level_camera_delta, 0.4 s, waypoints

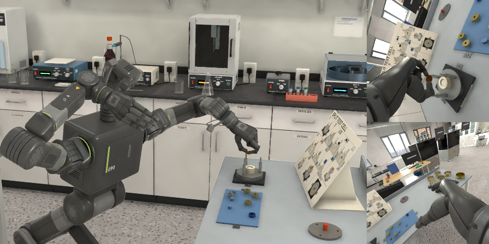R -101 446 1505, 79 58 21, 34 -13 -93, 96, tips 15 -12 123, 21 106 124, 4 106 125, -13 107 122, -28 104 102. L 278 706 1896, 31 93 21, -76 12 64, 8, tips 18 -30 107, 18 -62 109, 6 -44 64, -10 -42 58, -22 -41 52. Base. Camera 819, 0 29 96, 100 -1 0

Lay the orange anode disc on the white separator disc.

R500500499 L504502507502500498492t500497499i500504498m500500500r500500500l501500500
